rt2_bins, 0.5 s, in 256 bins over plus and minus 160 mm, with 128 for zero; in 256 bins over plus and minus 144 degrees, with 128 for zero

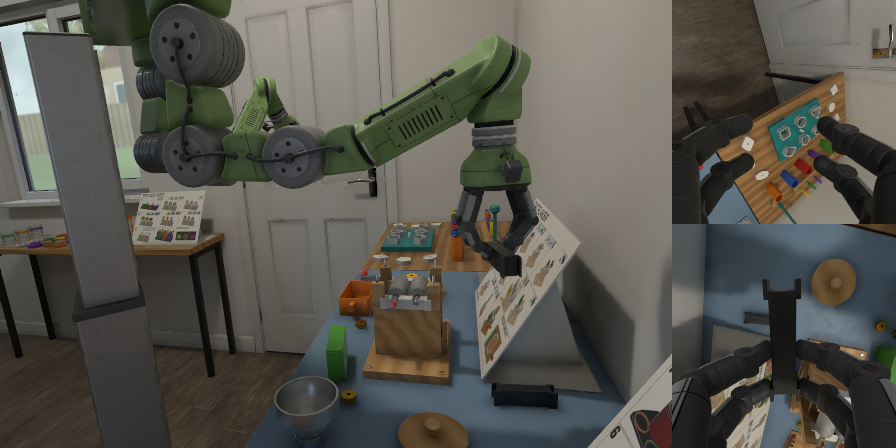R 411 -501 279, 1 -1 -100, -86 51 -1, 13, tips 18 -14 145, 18 15 145, -18 17 146, -18 -17 146. L 511 428 403, 52 28 -81, 72 37 59, 51, tips 19 34 146, 18 -33 147, -18 -34 146, -18 34 146. Base. Camera -75 -926 466, 45 87 -21, 88 -47 -8

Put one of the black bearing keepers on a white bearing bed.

0 148 208 130 128 128 91 255 128 128 128 128 128 128 128 128 128 128 128 128 128 128 128 128 128 128 151 128 128 128 128 128 128 128 128 128 128 128 128 128 128 128
